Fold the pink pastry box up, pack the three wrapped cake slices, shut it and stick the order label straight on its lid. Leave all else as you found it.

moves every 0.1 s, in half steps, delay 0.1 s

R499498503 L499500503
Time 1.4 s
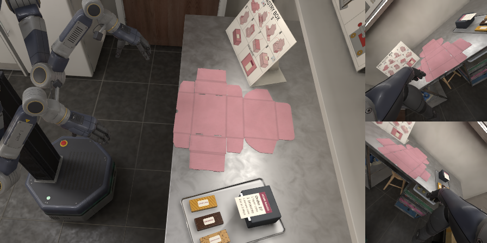C556 R425731387500600500600500497096t515488623i521606624m504606625r487607622l472604602e358732347 L455714468500600500400500503096t515512623i521394624m504394625r487393622l472396602e381711437

Rt500499499i500502499
Rt500492497i500509496m500505498r500503499
Rt498485492i500517490m500513493r500510495l499505497 L497498503
Rt499480487i500522484m500520486r500516490l499511492
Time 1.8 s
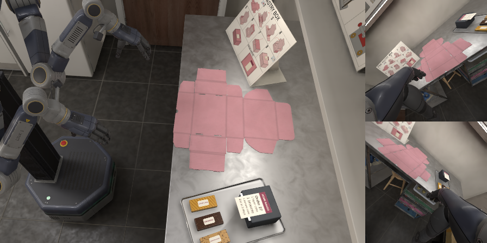C556 R425731387500600500600500497096t515481620i521611622m504611623r487610620l472605602e358732347 L456714468500600500400500503096t515512623i521394624m504394625r487393622l472396602e381711437

Rt501483486i500518486m500515488r500517488l498518484
Rt500490491i500511490m500510491r500511491l499514487
Rt501496495i500505495m500506495r500507493
Rr500506495l499504495
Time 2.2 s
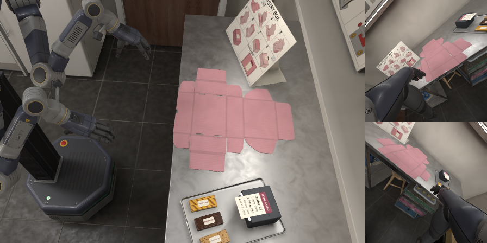C556 R425731387500600500600500497096t515464607i521629608m504627611r487626609l470622588e358732347 L455714468500600500400500503096t515512623i521394624m504394625r487393622l472396602e382711437

Rl499503496
Rm500501499
L501494502499500498500
L508486504498500494500e510502505
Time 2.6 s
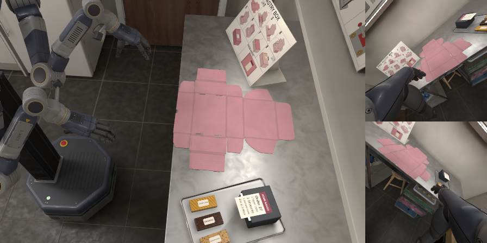C556 R425731387500600500600500497096t515464606i521630607m504630608r487631605l470623585e358732347 L456714468500600500400500503096t515512623i521394624m504394625r487393622l472396602e382711437

L514476506499500490500e516504510
L519468507498498488500e521504512
L521458508497498484500e526504517
L524450509498500480500e532506521
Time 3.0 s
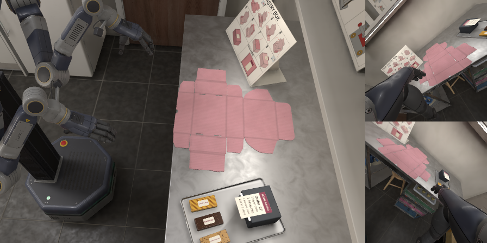C556 R425731387500600500600500497096t515464606i521630607m504630608r487631605l470624585e358732347 L460708468508600499400508502096t515512623i521394624m504394625r487393622l472396602e385711439

L528444510499500477500e535506524
L529438512499500477500e541506531
L528432510500502475500e545506536
L526428508502504472500e545508542
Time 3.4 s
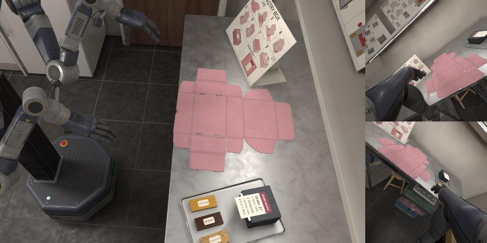C556 R425731387500600500600500497096t515464606i521630607m504630608r487631605l470624585e358732347 L467695470525597498403525503096t515512623i521394624m504394625r487393622l472396602e393712445

L523428505502506474500e547508548
L520430504504506473500e547508554
R496500501 L517434501508508474500e546508559
L511442496512510477500e544508566
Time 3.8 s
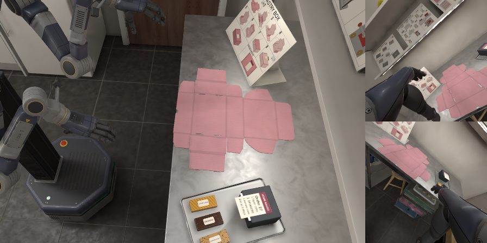C556 R425731387500600500600500497096t515464606i521630607m504630608r487631605l470624585e358732347 L473679471544590500410544508096t515512623i521394624m504394625r487393622l472396602e403713455

L508452491512512479500e540508573
L506464487513512483500e536508579
L504480486515512489500e533506582
L501496485519514494500e528506586
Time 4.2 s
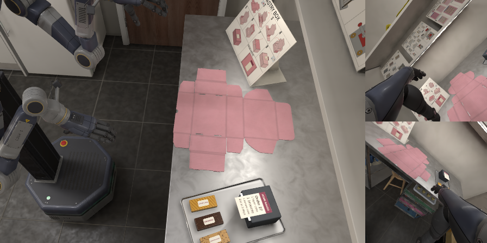C556 R425731386500600500600500497096t515464606i521630607m504630608r487631605l470624585e358732347 L476669468556583506418554521096t515512623i521394624m504394625r487393622l472396602e412715471

L500512487520514498500e521506590
L500526494516512503500e516502596
L498534507509508508500e511500599
L495538525502504512500e505496599
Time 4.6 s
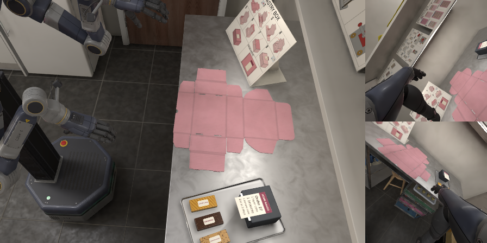C556 R425731386500600500600500497096t515464606i521630607m504630608r487631605l470624585e357732347 L477673466556582512421550536096t515512623i521394624m504394625r487393622l472396602e417716490

L493538536496500514500e496492600
L488540540495496516500e489490598
L484548543493494519500e483488592
L481554546492494521500e474492590
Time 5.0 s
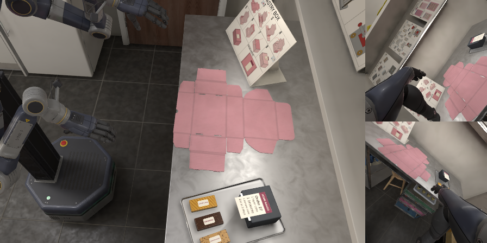C556 R425731387500600500600500497096t515464606i521630607m504630608r487631605l470624585e357732347 L475683473547588511415541534096t515512623i521394624m504394625r487393622l472396602e417714512

L477558547493492525500e471490585
L474560548494488527500e468490576
L469560548492488528500e462490571
L466560545492488526500e458490566
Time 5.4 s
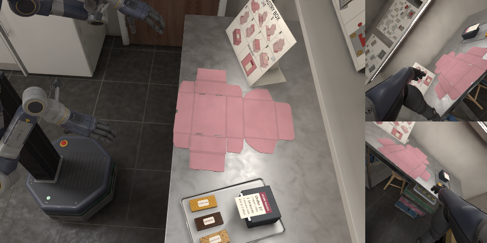C556 R425731387500600500600500497096t515464606i521630607m504630608r487631605l470624585e358732347 L469697483528595509407525525096t515512623i521394624m504394625r487393622l472396602e410712531

L463558543493486525500e460490557
L463552541493486525500e461490548
L464546537493486525500e463490543
L464542533495488523500e465492536
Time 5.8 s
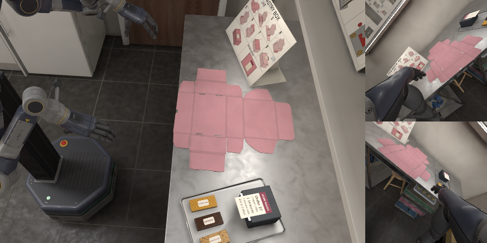C556 R425731387500600500600500497096t515464606i521630607m504630608r487631605l470624585e358732347 L461709493508599506401507514096t515512623i521394624m504394625r487393622l472396602e401710544

L467536527495488518500e468494531
L470530524495488516500e473494526
L474524519496492514500e477496520
L481516512497494509500e483496514
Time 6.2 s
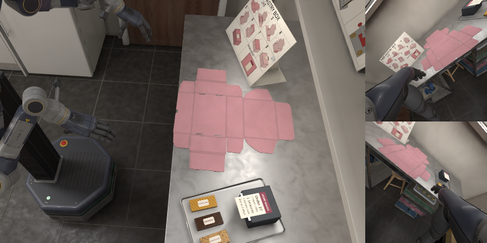C556 R425731387500600500600500497096t515464606i521630607m504630608r487631605l470624585e358732347 L453718499494600502400494505096t515512623i521394624m504394625r487393622l472396602e393709551

L486510509498496507500e490498507
L491504505e495498504
hold
hold
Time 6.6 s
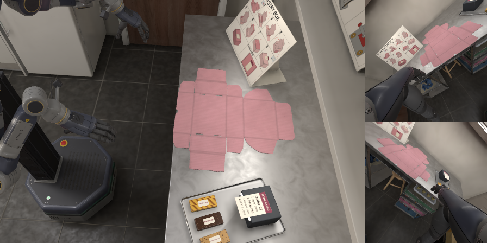C556 R425731387500600500600500497096t515464606i521630607m504630608r487631605l470624585e358732347 L451720500490599501401490503096t515512623i521394624m504394625r487393622l472396602e390708553

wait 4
L496498499
hold
hold
R528486495499500504500t500502502i500496503m500498502r500496503l501497504 L498500501498498501500t500498501i500502501m500502500r500503500l500502501
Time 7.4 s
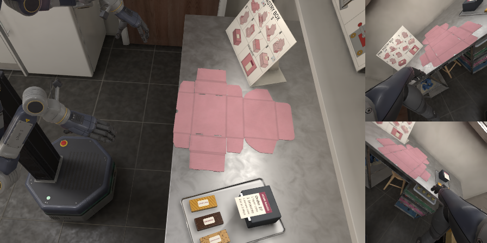C556 R425731387500600500600500497096t515464606i521630607m504630608r487631605l470624585e358732347 L451719500490599501401490503096t515512623i521394624m504394625r487393622l472396602e390708553

R558472490501500508500t500509508i500488510m500489509r500488510l502490510 Lt500490501i500510501m500511500r500511500l500508504
R570466488501500508500t500511509i500487510m500488510r500487510l502489511 Lt500489501i500511501m500512500r500512500l500508504
R570464488501500508500t500510508i500487509m500488509r500487509l501488510e580434462 Lt500487500i500513500m500512500r500512500
R568464489501500508500t500507505i500486509m500488508r500486508l500489508e569424459 Lt500488500i500511500m500512500r500512500l501505503
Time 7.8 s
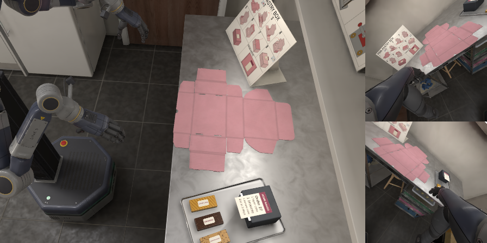C556 R439724384493600500600507497096t515474615i521617617m504619618r487618615l472611597e377721340 L451720500489599500401489502079t515500624i521407625m504406625r488406622l472404606e390709553

R560466489500500506500t500505503i500488507m500488507r500488507l500490507e558438477 Lt500487500i500512500m500512500r500512500l501512503
R534478493t500504502i500487505m500488505r500488504l500490506 Lt500493500i500510500m500512500r500511500l501511503
R510492497t500504503i500485503m500488503r500489502l501492504 Lt500494500i500504500m500505500r500505500l500508501
Rt500507504i500488501m500489501r500487500l501492504 Lt500501500m500501500r500503500l499500499
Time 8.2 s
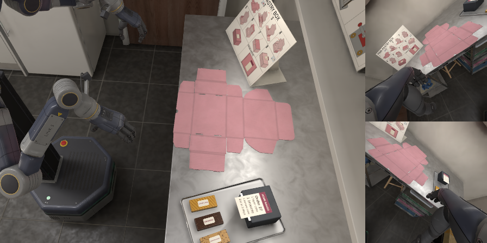C556 R447719383489599500599511497096t515480619i521602626m504606625r487604621l472600605e385712337 L451720500489599500401489502056t515490624i521419625m504418625r488418622l474417611e390709553

Rt500508504i500492499m500487500r500488500l501491504 L497498499t500490500i500504500m500501500l499500498
Rt500514504i500492499m500488500r500488500l500492503 Lt500498500i500502500m500502500l499494498
Rt500513503i500490500m500488500r500488500l500490502 Lt500491499i500505499m500503499l499500498
Rt500510501i500489500m500488500r500489500l500494501 Lt500502500i500499500m500501500
